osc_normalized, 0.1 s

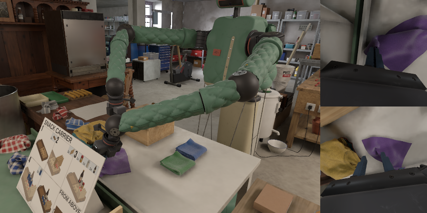R 870 -77 144, 0 0 -100, 0 100 0, 41. L 1018 38 65, 22 -36 -91, -97 -9 -20, 3. Camera 1326 798 616, -60 -72 -35, -77 64 2

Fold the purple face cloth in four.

[-0.006, -0.003, -0.001, 0.001, 0.000, 0.010, 0.25, 0.001, -0.008, -0.001, 0.000, 0.000, 0.000, 0.94]
